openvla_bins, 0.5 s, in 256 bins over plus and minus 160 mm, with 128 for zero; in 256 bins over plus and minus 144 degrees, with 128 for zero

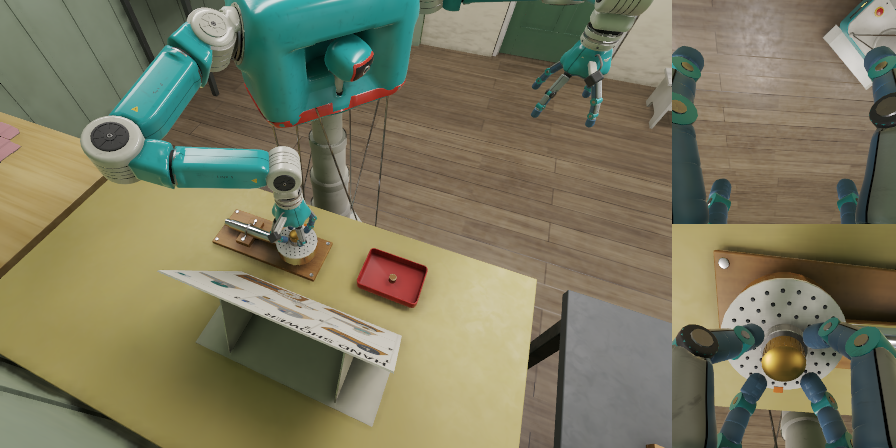R -98 24 852, 1 60 80, -47 -70 54, 41, tips 0 -27 123, 27 0 123, 0 27 123, -28 0 123. L 483 -260 755, 2 58 81, -90 37 -24, 126, tips 0 73 123, 73 0 123, 0 -73 123, -73 0 123. Base. Camera 792, -2 -59 -81

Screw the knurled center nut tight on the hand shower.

128 128 128 127 106 99 64 128 132 128 125 128 128 128 124 128 131 128 128 128 128 128 128 128 128 255 128 128 128 128 128 128 128 128 128 128 128 128 128 128 128
